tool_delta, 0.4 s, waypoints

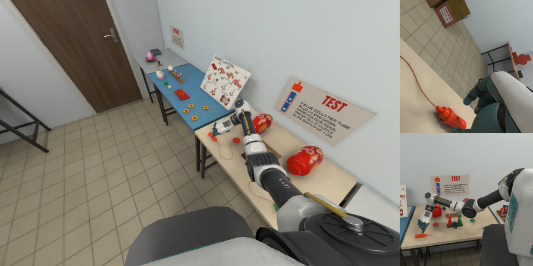R 109 627 531, -27 91 31, -89 -11 -45, 23, tips 15 20 125, 15 73 126, 6 43 74, -10 40 66, -22 39 59. Base. Camera 690, 0 76 65, 100 0 0

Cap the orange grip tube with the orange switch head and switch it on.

R489508523506489485499t500500500i500500500m500500500r500500500l500500500 B500500500
